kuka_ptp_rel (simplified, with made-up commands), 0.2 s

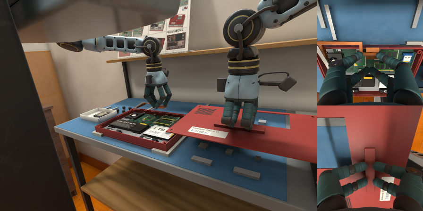R joints 86 56 -125 134 -121 65 86, 288 -181 877, 0 0 -100, -100 0 0, 9, tips 19 -13 108, 19 13 109, -19 13 109, -19 -13 109. L joints 62 43 -89 107 -115 79 -24, 410 145 874, -1 1 -100, 0 -100 -1, 27, tips 18 20 130, 19 -23 131, -19 -7 127, -19 5 126. Torso joints 780. Base. Camera -114 -250 1073, 76 57 -30, 57 -81 -11

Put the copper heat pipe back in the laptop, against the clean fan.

R: GRIP(0.0)
L: PTP_REL {A1 0.72, A2 -5.44, A3 0.56, A4 -6.45, A5 0.81, A6 0.41, A7 -1.30}
L: GRIP(11.8)
